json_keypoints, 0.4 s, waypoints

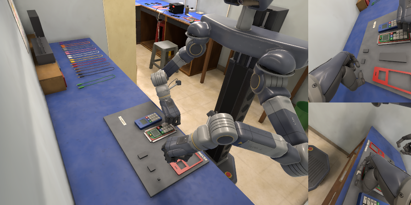R 347 -17 18, 0 0 -100, -1 100 0, 4, tips 18 33 107, 19 59 108, 7 45 63, -10 42 56, -22 42 51. L 505 204 104, 0 0 -100, -65 76 0, 7, tips 18 -31 106, 18 -63 107, 7 -43 74, -10 -40 66, -22 -39 60. Base. Camera 805 496 673, -44 -66 -61, -85 53 4
{"right": {"points": [347.1, -17.3, 137.6, 346.7, -28.8, 17.6, 346.6, -5.2, 17.6], "thumb": [17.6, 33.1, 106.6], "index": [18.8, 58.6, 108.3], "middle": [6.6, 44.9, 62.9], "ring": [-9.7, 42.1, 56.4], "little": [-21.9, 41.6, 50.7]}, "left": {"points": [504.7, 203.7, 223.9, 496.1, 213.9, 103.9, 513.3, 193.5, 103.9], "thumb": [17.5, -31.4, 106.4], "index": [18.3, -62.6, 107.5], "middle": [6.6, -43.4, 74.1], "ring": [-10.1, -40.1, 66.0], "little": [-21.6, -38.6, 59.7]}, "base": [0.0, 0.0, 0.000]}

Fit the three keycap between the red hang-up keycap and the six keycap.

{"right": {"points": [351.1, -17.1, 155.6, 349.0, -26.9, 35.6, 352.1, -7.0, 35.6], "thumb": [17.8, 38.0, 104.3], "index": [19.0, 54.2, 105.9], "middle": [6.6, 45.1, 62.8], "ring": [-9.8, 42.3, 56.2], "little": [-21.6, 41.7, 50.5]}, "left": {"points": [504.8, 203.3, 224.1, 496.2, 213.6, 104.1, 513.4, 193.2, 104.1], "thumb": [17.5, -31.3, 107.0], "index": [18.3, -62.6, 107.4], "middle": [6.6, -43.5, 74.3], "ring": [-10.2, -40.1, 65.8], "little": [-21.1, -38.8, 59.0]}}
